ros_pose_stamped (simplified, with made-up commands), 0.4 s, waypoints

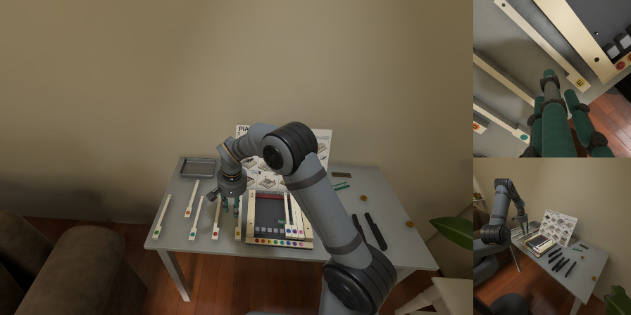R 508 231 91, 0 0 -100, -1 -100 0, 32. Base. Camera 23 176 800, 74 6 -67, 8 -100 0
pose: {position: {x: 0.5079, y: 0.2308, z: 0.0909}, orientation: {x: 1.000, y: -0.005, z: -0.002, w: 0.001}}
gripper: {position: 0.0325}
base: {forward: 0.0000, left: 0.0000, turn_left: 0.000}

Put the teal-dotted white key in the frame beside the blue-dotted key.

pose: {position: {x: 0.4952, y: 0.3719, z: 0.0754}, orientation: {x: 1.000, y: -0.004, z: 0.000, w: -0.002}}
base: {forward: 0.0001, left: 0.0000, turn_left: 0.000}
